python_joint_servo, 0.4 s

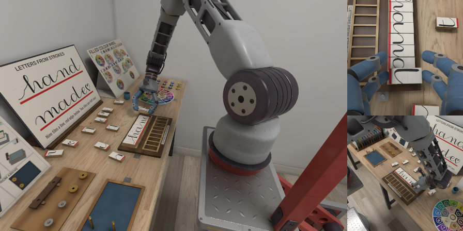R joints 49 51 100 28 57 -73, 634 -297 66, 4 55 -83, 100 2 6, 52, tips 18 -34 146, 18 34 146, -18 35 147, -18 -35 147. Torso joints 472. Base. Camera 399 419 521, 10 -84 -54, -98 -18 9
arm.servo_j([0.862, 0.899, 1.738, 0.483, 1.004, -1.267])
arm.gripper.move(0.052)
arm.move_thumb(0.018, -0.034, 0.146)
arm.move_index(0.018, 0.034, 0.146)
arm.move_middle(-0.018, 0.035, 0.147)
arm.move_ring(-0.018, -0.035, 0.147)
torso.move(0.472)
base.move(0.000, 0.000, 0.000)

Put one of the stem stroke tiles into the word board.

arm.servo_j([0.877, 0.906, 1.740, 0.474, 0.999, -1.278])
arm.move_middle(-0.018, 0.032, 0.146)
arm.move_ring(-0.018, -0.032, 0.146)
